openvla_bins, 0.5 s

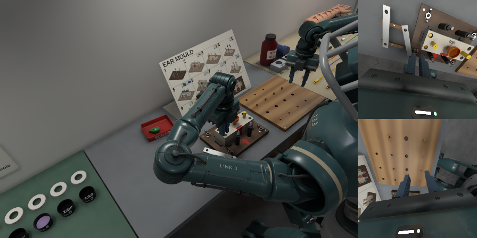R 482 -153 1004, 11 73 67, 81 33 -48, 38. L 162 42 883, 14 71 69, 74 -54 41, 10. Base. Camera 751, -10 -73 -67

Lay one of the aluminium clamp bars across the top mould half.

128 128 128 128 128 128 88 93 158 141 130 98 71 70 128 128 128
